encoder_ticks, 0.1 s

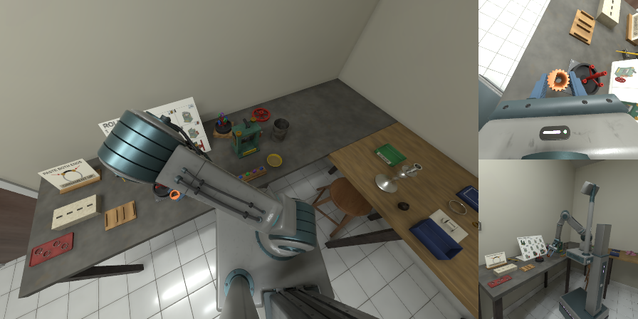R joints -75 46 -33 131 110 63 -11, 257 410 885, -25 66 -71, 68 64 36, 42. Torso joints 568. Base. Camera -7 145 1565, 53 -4 -85, -8 -100 0
1194,2575,1675,3543,3302,2765,1927,42,568,0,0,2048

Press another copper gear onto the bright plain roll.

1245,2553,1601,3559,3198,2826,1737,32,568,0,0,2048
